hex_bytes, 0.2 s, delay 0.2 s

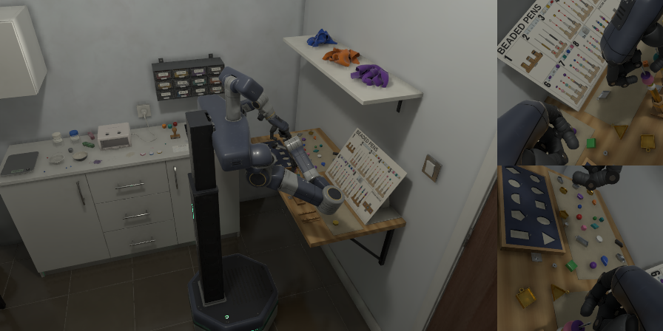R 230 1067 1509, 0 100 0, 40 0 92, 12, tips 18 28 106, 18 66 108, 6 43 71, -10 41 62, -21 39 57. L 161 995 1659, 0 100 0, -97 0 24, 16, tips 17 -25 107, 17 -69 108, 7 -44 74, -10 -40 66, -21 -39 60. Base. Camera 2062, 0 57 82, 100 0 0

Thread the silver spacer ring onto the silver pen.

8027FF7EC800800800DD48008008008008008008008008008017ED81D8008008007FB7F6808800800800DE280D7C680680D834801800800800800800800800800800800800800
